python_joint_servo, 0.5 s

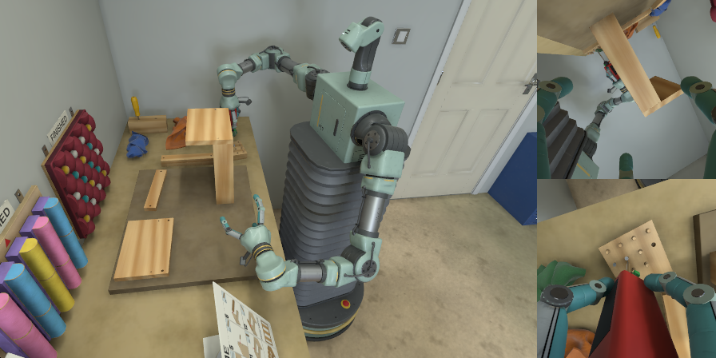R joints 77 86 -83 116 -126 108 141, 336 -469 163, -7 -1 -100, 82 57 -6, 38, tips 0 -23 146, 26 15 146, -24 13 146. L joints 16 30 -6 92 -92 98 -16, 446 144 171, 4 -100 -3, 100 4 1, 128, tips 0 72 146, 62 -36 147, -62 -37 147. Torso joints 427. Base. Camera 653 827 900, -30 -72 -63, -94 33 6
right.servo_j([1.350, 1.504, -1.444, 2.028, -2.203, 1.889, 2.455])
right.gripper.move(0.038)
right.move_thumb(0.000, -0.023, 0.146)
right.move_index(0.026, 0.015, 0.146)
right.move_middle(-0.024, 0.013, 0.146)
left.servo_j([0.286, 0.526, -0.113, 1.601, -1.612, 1.718, -0.277])
left.gripper.move(0.128)
left.move_thumb(0.000, 0.072, 0.146)
left.move_index(0.062, -0.036, 0.147)
left.move_middle(-0.062, -0.037, 0.147)
torso.move(0.427)
base.move(0.000, 0.000, 0.000)

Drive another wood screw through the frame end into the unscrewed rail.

right.servo_j([1.341, 1.501, -1.447, 2.031, -2.202, 1.876, 2.467])
right.gripper.move(0.023)
right.move_thumb(0.000, 0.014, 0.122)
right.move_index(-0.019, -0.011, 0.110)
right.move_middle(0.019, -0.011, 0.111)
left.gripper.move(0.129)
left.move_index(0.062, -0.037, 0.147)
left.move_middle(-0.062, -0.037, 0.146)
